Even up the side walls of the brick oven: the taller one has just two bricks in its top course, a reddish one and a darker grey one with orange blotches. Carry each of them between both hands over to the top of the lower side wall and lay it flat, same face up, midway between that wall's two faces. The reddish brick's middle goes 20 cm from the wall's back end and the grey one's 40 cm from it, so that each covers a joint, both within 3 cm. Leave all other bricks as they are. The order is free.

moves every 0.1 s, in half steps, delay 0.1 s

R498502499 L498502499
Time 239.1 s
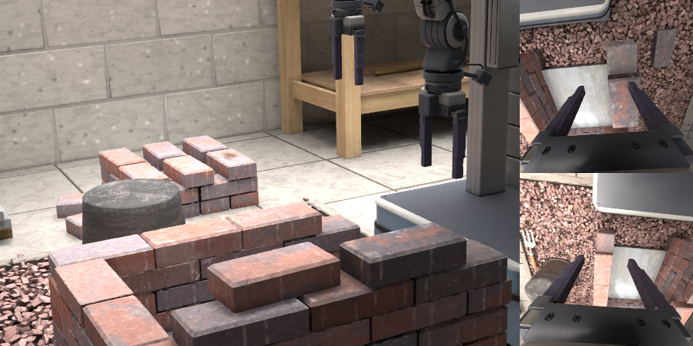C516 R545588733500600500543500410080e507464720 L576610624500600500543500410080e560477611

hold
hold
L500504500
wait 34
R499506488500492500490 L498504495500498500460
R501508476500484500500 L495504491500498500460
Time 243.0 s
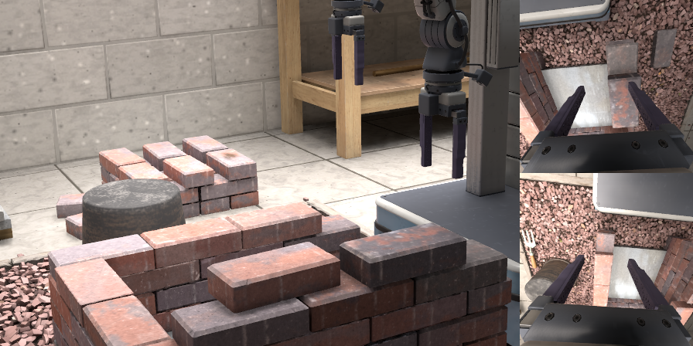C516 R545588733500600500543500410080e507464720 L576610624500600500543500410080e560477611

R500512460500474500500 L495506484500496500460
R501514449500466500500 L494506481501496498460
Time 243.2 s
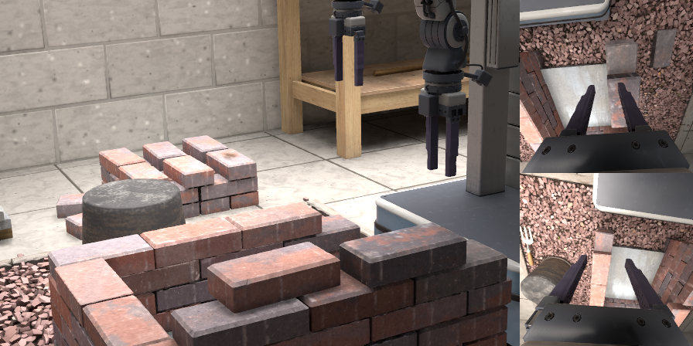C516 R546589731500600500548500412070e508464717 L576611623500600500544500410040e561477610

R499516439500460500500 L494506477
R500516433500454500500 L493506474501498498500
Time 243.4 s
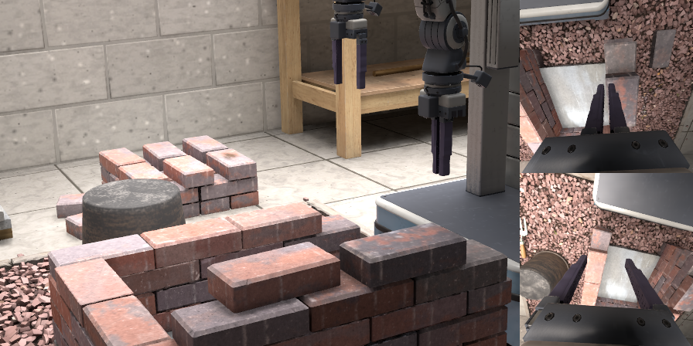C516 R546590727500600500554500416070e511464711 L576611621500600500545500411007e561477609

R500518427500452500500 L494506472502498496500
R500518422500452500500 L492508471504498497500
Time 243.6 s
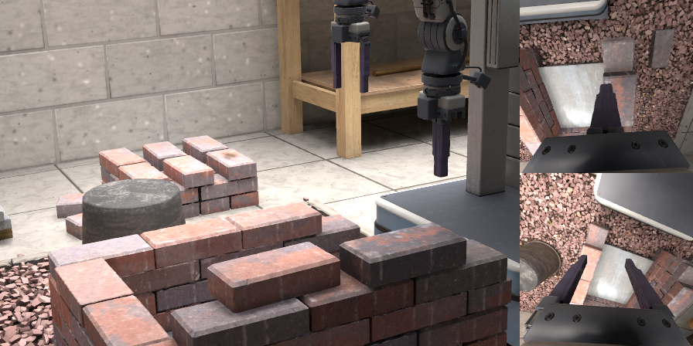C516 R546591720500600500568500427070e516463703 L575611619501600500546500411000e562476608

R502520419500452500500 L493508470504500495500
R500520413500452500500 L491510469504500495500
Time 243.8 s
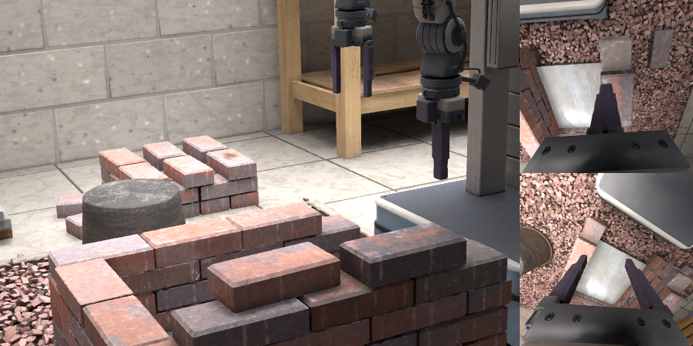C516 R546593714499600500578501437070e521463695 L574611616502600502546501411000e563476607

R500522409498452499500 L490510466504500495500
R499522402498452499500 L490510466504500495500
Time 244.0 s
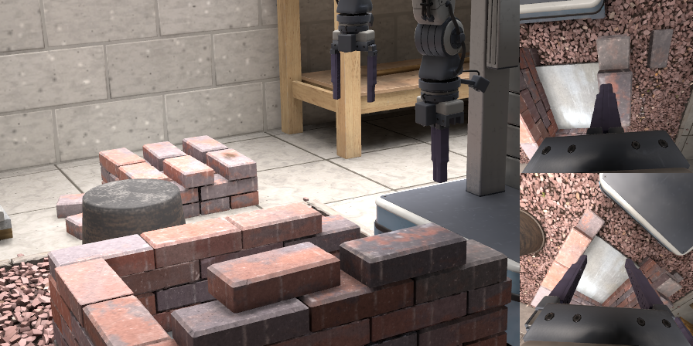C516 R546594706499600500586501449070e527462689 L574612614503600503546501411000e565476606

R501524394498452499500 L490512462504500495500
R501526385499452502500 L489512459504500495500
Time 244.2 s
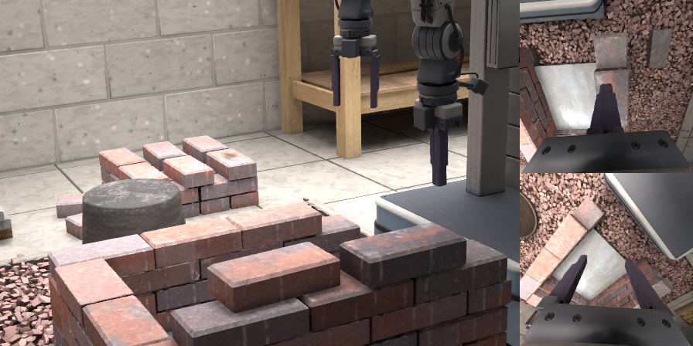C516 R546595700499600500591500459070e532462684 L573613611504600504546502411000e566476604

R501528376497452501500 L486514455506500496500
R502530369497452501500 L485514453506502496500
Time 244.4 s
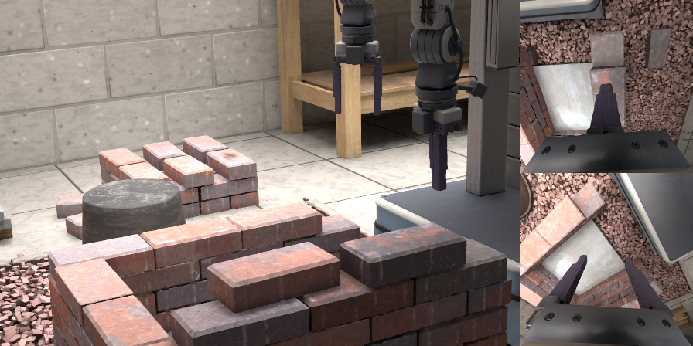C516 R546598688499600499597501476070e538462679 L572614607505600506546503411000e567477603

R502532365497454501500 L486516451507502495500
R501536362496456503500 L487516449507504495500
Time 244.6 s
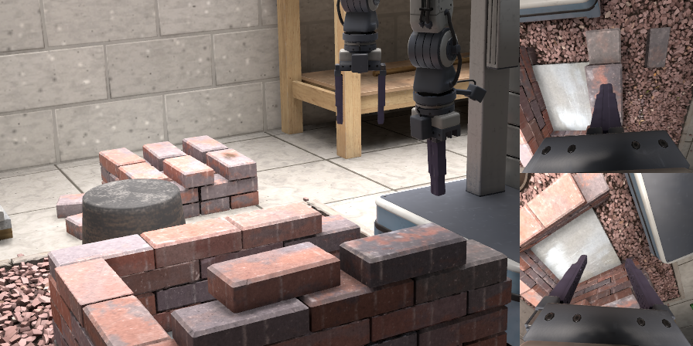C516 R546600676499600499599501490070e544463676 L571615603507599508546504411000e569478602

R501538362496458503500 L486518451507504495500
R501540362495460502500 L488518452506504496500
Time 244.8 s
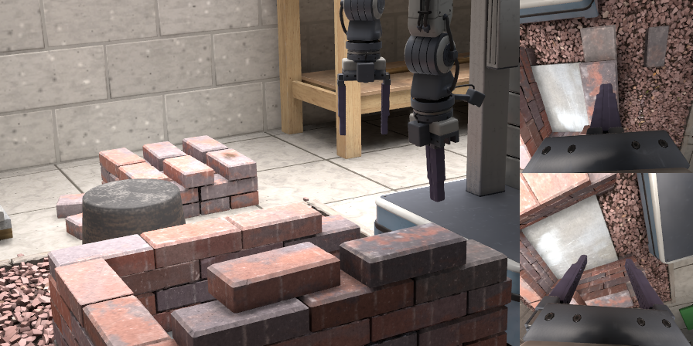C516 R546603665498600498600502503070e549466673 L570616599508599510545505411000e570480600

R502542365495462502500 L487520454506504496500
R502546365494464504500 L488522452506502496500
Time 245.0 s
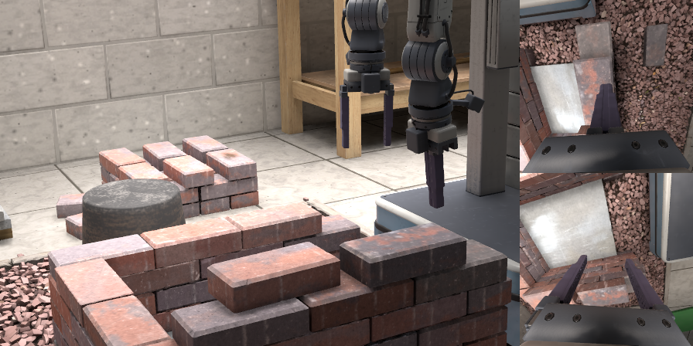C516 R546606656498600497599502512070e552471670 L569617596509599511544506410000e572482599

R502550365494466504500 L487524454506504496500
R501554367491468505500 L487526454505504498500
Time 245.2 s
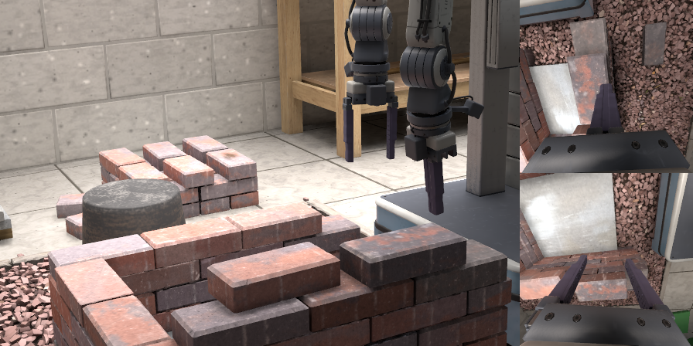C516 R547610641498600495597503526070e556477669 L568619591511598514543508410000e573485598

R501556376488472505500 L487528458504504500500
R498556390484478505500 L489528463
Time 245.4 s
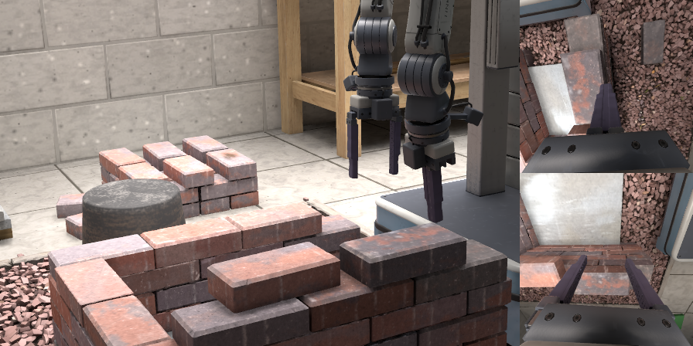C516 R547615630497600493594505535070e559485668 L567621587511598515542509410000e574489598

R499550411484484505500 L490526471
R497540434484492505500 L493522479
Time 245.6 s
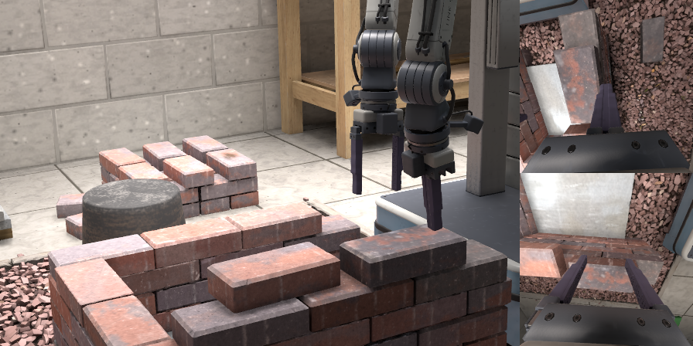C516 R547618623496599490592507540070e561495669 L566622584511598516541510410000e576493598

R498526459487496503500 L495516487
hold
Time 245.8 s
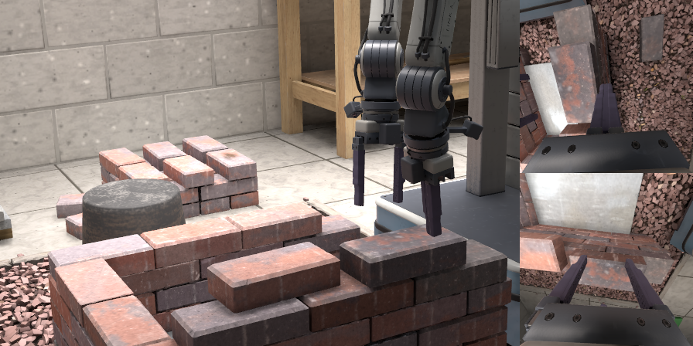C516 R547623616495599484590511542070e563503671 L565624582511598516541510410000e577496598

hold
hold
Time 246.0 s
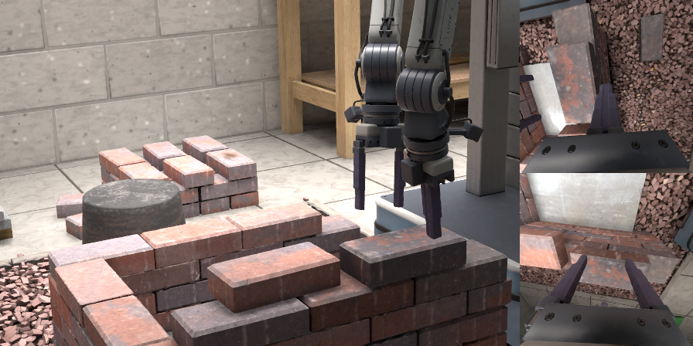C516 R547623614495598482590512543070e563506672 L565625582511598516541510410000e577498598

hold
hold
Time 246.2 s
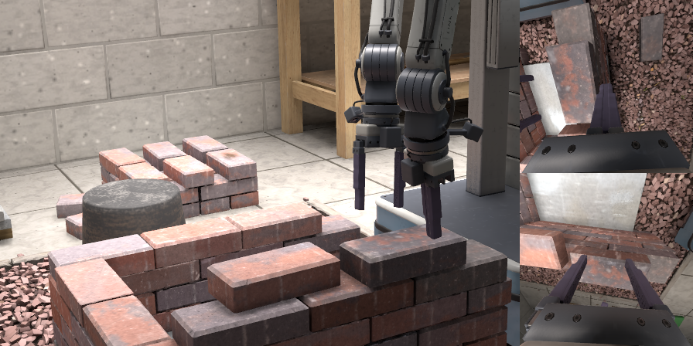C516 R547623614495598482590512542070e563506672 L565625582511598516541510410000e577498598

hold
R497506496 L496504498
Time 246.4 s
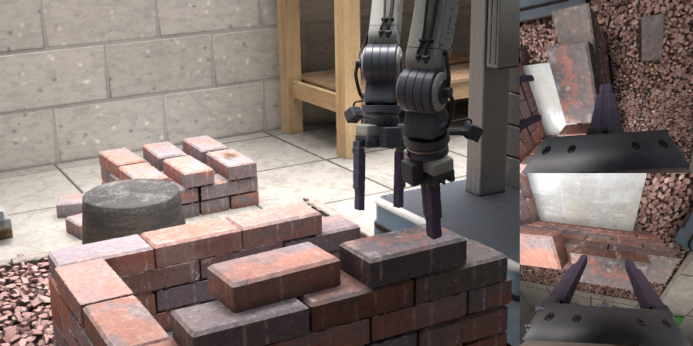C516 R547623614495598482590512542070e563506672 L565625582511598516541510410000e577498598

L496506498
R497508496
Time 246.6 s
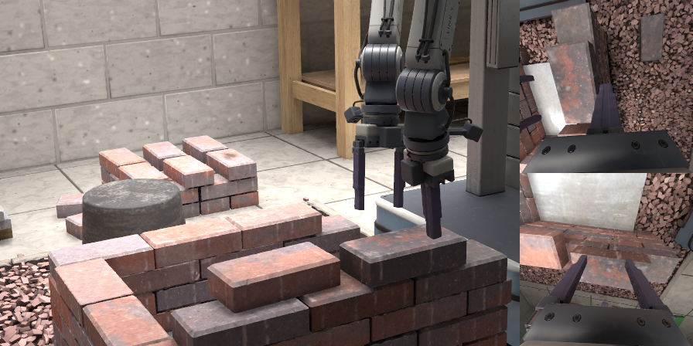C516 R547623614495598482590512542070e563506672 L565625581511598516541510410000e577498598

hold
hold
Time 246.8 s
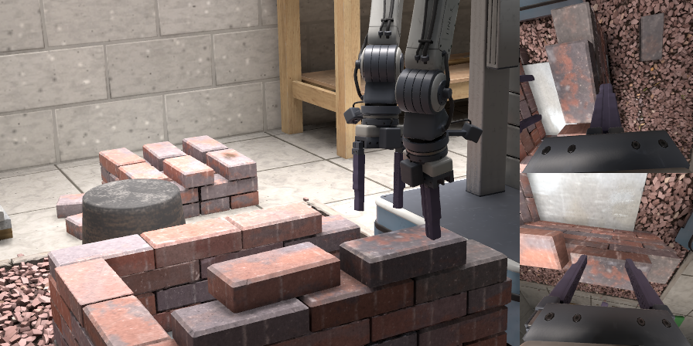C516 R547624614495598482590512542070e563507672 L565625581511598516541510410000e577498598

hold
hold
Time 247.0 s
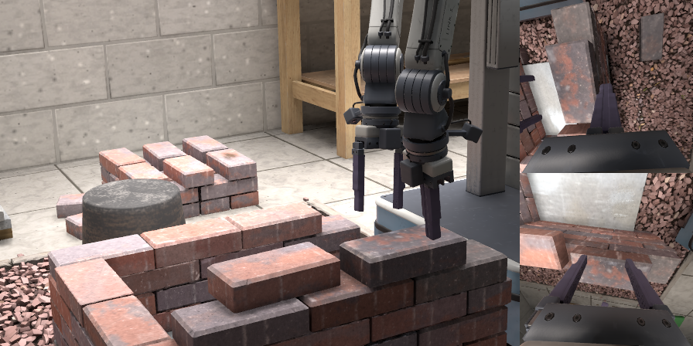C516 R547624614495598482590512542070e563507672 L565625581511598516541510410000e577498598

hold
R498502499 L500502500
